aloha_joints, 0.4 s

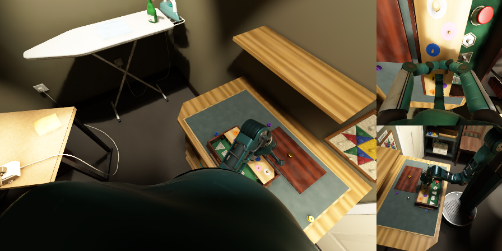R joints 10 11 117 -30 -96 -139, 449 -118 95, 5 0 -100, -47 88 -2, 8, tips 0 -8 147, 6 3 150, -18 11 152. Torso joints 686. Base. Camera 91 29 765, 47 22 -86, 43 -90 0
[0.171, 0.191, 2.037, -0.526, -1.683, -2.425, 0.05, 0.000, -0.008, 0.147, 0.006, 0.003, 0.150, -0.018, 0.011, 0.152, 0.686, 0.000, 0.000, 0.000]

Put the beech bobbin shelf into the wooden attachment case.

[0.182, 0.171, 1.988, -0.506, -1.622, -2.393, 0.00, 0.000, -0.001, 0.143, -0.012, -0.008, 0.136, 0.007, -0.004, 0.137, 0.686, 0.000, 0.000, 0.000]
